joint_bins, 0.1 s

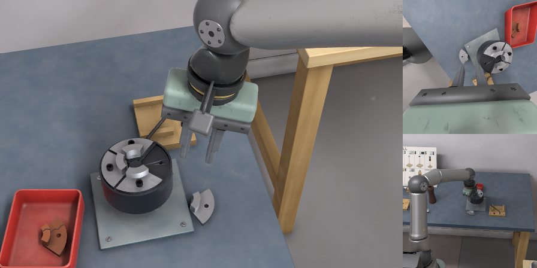R joints -10 26 -47 99 27 58 64, 519 -221 145, 15 0 -99, 92 -36 14, 24. Torso joints 469. Camera 638 256 768, -16 -62 -77, -97 24 1

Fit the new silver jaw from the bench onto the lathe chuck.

133 133 133 134 135 119 121 57 128
